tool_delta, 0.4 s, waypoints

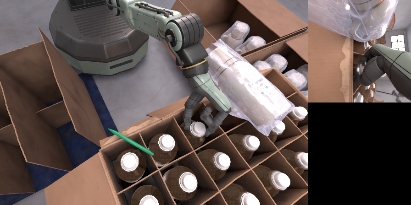R 169 438 150, -19 78 -60, 95 -2 -32, 24, tips 20 25 148, 21 82 150, 8 54 75, -14 52 68. Camera 856, 8 88 46, 100 -9 0

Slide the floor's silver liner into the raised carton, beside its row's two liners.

R503501503500500500485t501522495i503478494m500500500r500500500
